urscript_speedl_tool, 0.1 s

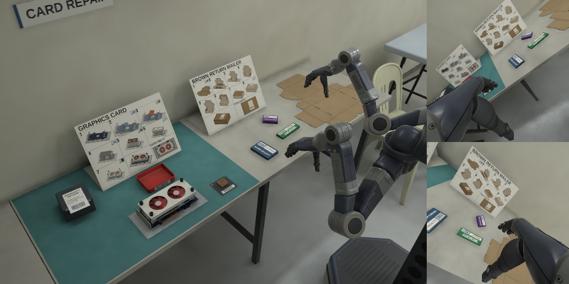R 472 909 1496, 0 100 0, -64 0 77, 96, tips 15 -12 123, 21 106 124, 4 106 125, -13 107 122, -28 104 102. L 344 956 1062, 0 100 0, 64 0 -77, 96, tips 15 12 123, 21 -106 124, 4 -106 125, -13 -107 122, -28 -104 102. Base. Camera 1988, 0 63 78, 100 0 0

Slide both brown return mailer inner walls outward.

speedl(in_tool([0.000, 0.000, 0.000, 0.00, 0.00, 0.00]), a=5) # right
rq_move(0) # right
set_thumb([0.000, 0.000, 0.000]) # right
set_index([0.000, 0.000, 0.000]) # right
set_middle([0.000, 0.000, 0.000]) # right
set_ring([0.000, 0.000, 0.000]) # right
set_little([0.000, 0.000, 0.000]) # right
speedl(in_tool([0.000, 0.000, 0.000, 0.00, 0.00, 0.00]), a=5) # left
rq_move(0) # left
set_thumb([0.000, 0.000, 0.000]) # left
set_index([0.000, 0.000, 0.000]) # left
set_middle([0.000, 0.000, 0.000]) # left
set_ring([0.000, 0.000, 0.000]) # left
set_little([0.000, 0.000, 0.000]) # left
set_base([0.031, -0.294, 0.01])
